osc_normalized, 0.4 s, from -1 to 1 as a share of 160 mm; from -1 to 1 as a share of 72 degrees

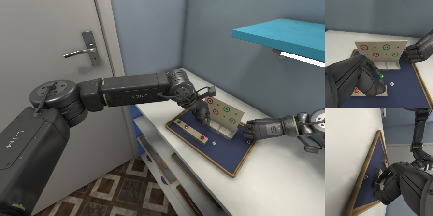R 503 -269 35, 64 24 -73, -36 93 -1, 0, tips 15 30 90, 16 48 92, 5 37 57, -8 34 51, -18 34 46. L 491 -122 75, -40 -44 -81, -91 31 28, 4, tips 14 -26 90, 15 -48 93, 5 -36 57, -8 -35 51, -18 -34 46. Base. Camera 137 7 450, 75 7 -66, 10 -100 0

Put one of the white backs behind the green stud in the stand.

[-0.078, 0.021, 0.008, 0.156, 0.153, 0.019, 1.00, 0.000, 0.000, 0.000, 0.000, 0.000, 0.000, 0.000, 0.000, 0.000, 0.000, 0.000, 0.000, 0.000, 0.000, 0.000, 0.011, -0.046, 0.018, -0.057, 0.098, 0.153, 1.00, 0.000, 0.000, 0.000, 0.000, 0.000, 0.000, 0.000, 0.000, 0.000, 0.000, 0.000, 0.000, 0.000, 0.000, 0.000, 0.000, 0.000, 0.000]
